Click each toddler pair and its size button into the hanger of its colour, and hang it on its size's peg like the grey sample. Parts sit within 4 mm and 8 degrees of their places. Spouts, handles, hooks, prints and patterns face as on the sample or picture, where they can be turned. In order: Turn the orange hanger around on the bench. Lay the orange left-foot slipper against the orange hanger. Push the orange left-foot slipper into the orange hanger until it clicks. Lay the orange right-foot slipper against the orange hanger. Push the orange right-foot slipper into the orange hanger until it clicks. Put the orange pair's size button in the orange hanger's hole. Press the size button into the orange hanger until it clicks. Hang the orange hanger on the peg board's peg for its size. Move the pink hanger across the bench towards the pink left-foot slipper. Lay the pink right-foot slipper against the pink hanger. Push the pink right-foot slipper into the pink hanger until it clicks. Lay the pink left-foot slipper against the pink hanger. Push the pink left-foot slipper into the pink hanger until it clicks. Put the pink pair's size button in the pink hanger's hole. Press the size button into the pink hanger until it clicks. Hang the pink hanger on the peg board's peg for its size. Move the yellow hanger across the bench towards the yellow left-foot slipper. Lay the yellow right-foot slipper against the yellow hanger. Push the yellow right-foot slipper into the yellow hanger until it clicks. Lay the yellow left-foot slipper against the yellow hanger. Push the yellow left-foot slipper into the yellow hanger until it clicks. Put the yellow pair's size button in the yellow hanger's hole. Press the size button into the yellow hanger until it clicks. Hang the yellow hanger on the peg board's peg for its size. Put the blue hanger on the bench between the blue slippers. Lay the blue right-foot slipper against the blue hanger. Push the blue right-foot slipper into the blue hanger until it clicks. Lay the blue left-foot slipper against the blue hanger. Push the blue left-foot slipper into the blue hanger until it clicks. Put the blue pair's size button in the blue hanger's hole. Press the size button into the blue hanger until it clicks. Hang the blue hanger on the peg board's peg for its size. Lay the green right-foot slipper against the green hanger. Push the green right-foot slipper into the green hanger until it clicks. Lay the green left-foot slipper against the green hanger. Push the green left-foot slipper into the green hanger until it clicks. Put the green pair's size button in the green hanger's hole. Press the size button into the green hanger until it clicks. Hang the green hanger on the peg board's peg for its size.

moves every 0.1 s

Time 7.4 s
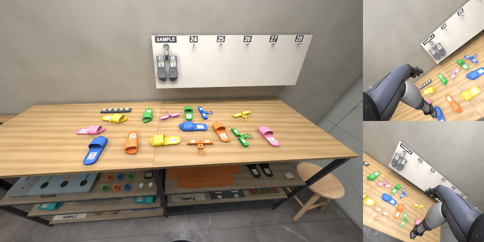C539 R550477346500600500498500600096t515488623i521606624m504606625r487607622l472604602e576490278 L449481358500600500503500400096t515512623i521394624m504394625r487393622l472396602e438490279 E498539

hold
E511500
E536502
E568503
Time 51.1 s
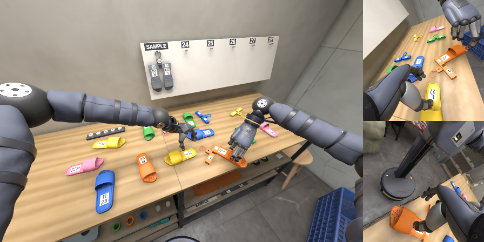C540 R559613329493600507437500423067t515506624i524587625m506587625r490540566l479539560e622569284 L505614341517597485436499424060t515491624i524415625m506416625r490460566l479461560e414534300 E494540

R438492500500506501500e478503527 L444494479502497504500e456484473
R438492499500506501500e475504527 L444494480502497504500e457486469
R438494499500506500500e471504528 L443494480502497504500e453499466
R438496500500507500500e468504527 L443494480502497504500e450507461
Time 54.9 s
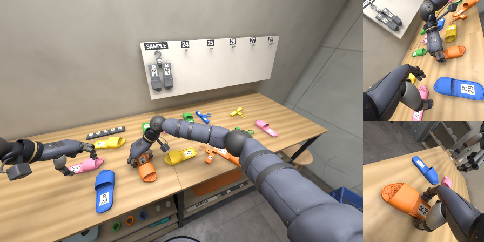C540 R453632330494599508414499449056t515511624i524582625m506580626r490540566l479539560e549581315 L408602309500600500450500413060t515491624i524415625m506416625r490460566l479461560e361559217 E494540

Rt500499500i500495500m500501500
Ri500495500m500501500
Ri500495500
Ri500495500
Rt500505500i500498500m500497499r500500499l500500499
Rt500510499i499496500m500495499r500500497l500500497
Rt501514499i499494500m500493499
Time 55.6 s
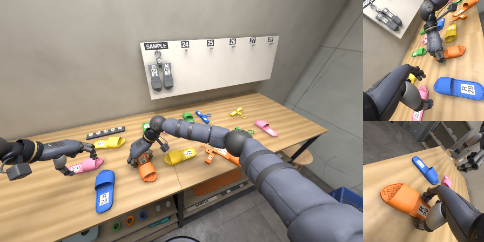C540 R453632330494599508414499449054t515512624i524581625m506580625r490540565l479539559e549581315 L408602309500600500450500413060t515491624i524415625m506416625r490460566l479461560e361559217 E494540

Ri499493500r500500497l501500497
R501498501t501513499i499491499m500492499r500500497l501501498
R502491501i500490499r500500497l501501498
R502481499r500500497l500500498
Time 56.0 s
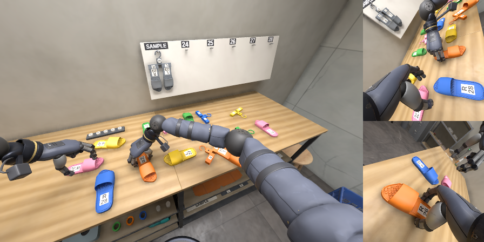C540 R453630330495600508414500449049t515514624i523578625m506578625r490540561l479540555e550581315 L408602308500600500450500413060t515491624i524415625m506416625r490460566l479461560e361558216 E494540

R502471498t500513498i500493499r500500497l500500498
R509469498500494500500
R523474500500485500500r500501498l500501498
R532484503499481499500e515491502
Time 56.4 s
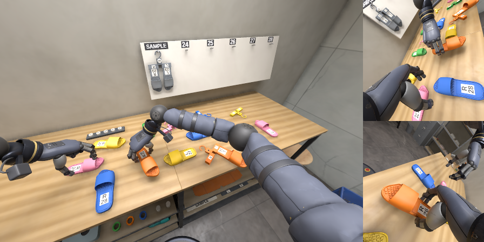C540 R458618329494599508420500441046t515516624i524577625m506577625r490540559l479540553e553576317 L408602309500600500450500413060t515491624i524415625m506416625r490460566l479461560e362559217 E494540

R534493504499481499500e515494501 L501500501
R530499503499485500500t501510499r499501498l500501499e512498501
R522501502499490500500t501512498i499492499m500492498
R513501501500495499500
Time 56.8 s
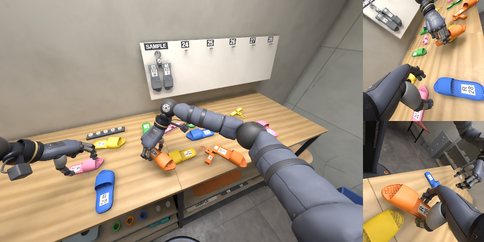C540 R470617330492600506434499425045t515517624i524577625m506576625r490541557l478541552e559575317 L408603309500600500450500413060t515491624i524415625m506416625r490460566l479461560e361558217 E494540

R505501500500498499500t501512499r500502499l500500499
hold
hold
hold
